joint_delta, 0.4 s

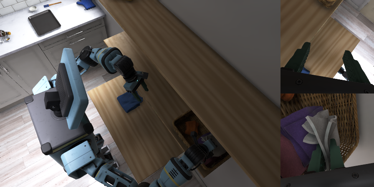R joints 95 66 -60 76 74 -68 -80, 600 -540 1256, 75 -2 -67, 67 -3 75, 11. L joints 128 -2 -74 66 107 -85 12, 418 -145 1391, 22 -44 -87, -90 -43 -1, 64. Torso joints 517. Base. Camera 158 -553 2236, 26 43 -87, 85 -53 -1

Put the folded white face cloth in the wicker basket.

R492515503516506510497494 B500500500
